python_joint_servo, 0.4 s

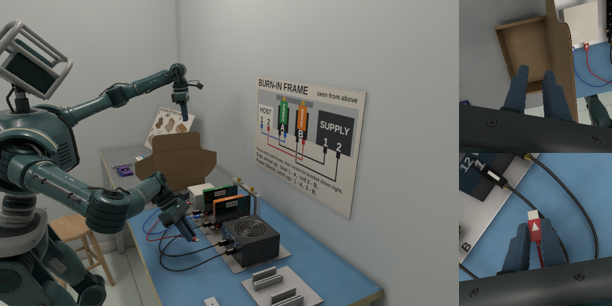R joints 72 49 -92 113 -140 89 105, 489 -261 82, 45 -34 -83, -60 -80 0, 15. L joints 106 28 -80 53 -89 106 6, 599 241 367, 10 -5 -99, -34 -94 1, 19. Torso joints 422. Base. Camera 284 -1175 669, 33 89 -31, 94 -35 0
right.servo_j([1.257, 0.863, -1.605, 1.980, -2.450, 1.554, 1.841])
right.gripper.move(0.015)
left.servo_j([1.853, 0.489, -1.401, 0.928, -1.552, 1.848, 0.112])
left.gripper.move(0.019)
torso.move(0.422)
base.move(0.000, 0.000, 0.000)

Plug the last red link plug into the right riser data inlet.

right.servo_j([1.282, 0.858, -1.662, 2.007, -2.520, 1.389, 1.661])
right.gripper.move(0.000)
left.servo_j([1.854, 0.488, -1.401, 0.926, -1.552, 1.849, 0.111])
